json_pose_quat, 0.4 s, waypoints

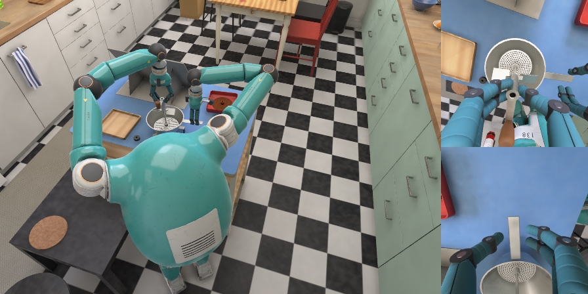R 330 -251 108, 1 1 -100, -82 58 0, 36, tips 0 -27 145, 12 26 146, -12 26 147. L 422 -128 199, -1 4 -100, -51 -86 -3, 8, tips 0 13 144, 12 -10 145, -12 -13 146. Base. Camera -565 132 1031, 56 -33 -76, -47 -88 3
{"right": {"position": [0.330, -0.251, 0.108], "rotation": [0.006, -0.459, 0.889, 0.001], "gripper": 0.036, "thumb": [0.000, -0.027, 0.145], "index": [0.012, 0.026, 0.146], "middle": [-0.012, 0.026, 0.147]}, "left": {"position": [0.422, -0.128, 0.199], "rotation": [0.018, -0.964, 0.263, 0.012], "gripper": 0.008, "thumb": [0.000, 0.013, 0.144], "index": [0.012, -0.010, 0.145], "middle": [-0.012, -0.013, 0.146]}, "base": [0.000, 0.000, 0.000]}

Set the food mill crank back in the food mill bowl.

{"right": {"position": [0.330, -0.251, 0.087], "rotation": [0.006, -0.458, 0.889, 0.001], "gripper": 0.031, "thumb": [0.000, -0.023, 0.145], "index": [0.012, 0.023, 0.146], "middle": [-0.012, 0.022, 0.147]}, "left": {"position": [0.421, -0.128, 0.161], "rotation": [0.022, -0.964, 0.264, 0.013], "gripper": 0.000, "thumb": [0.000, -0.004, 0.136], "index": [0.012, -0.002, 0.142], "middle": [-0.012, 0.008, 0.135]}, "base": [0.000, 0.000, 0.001]}
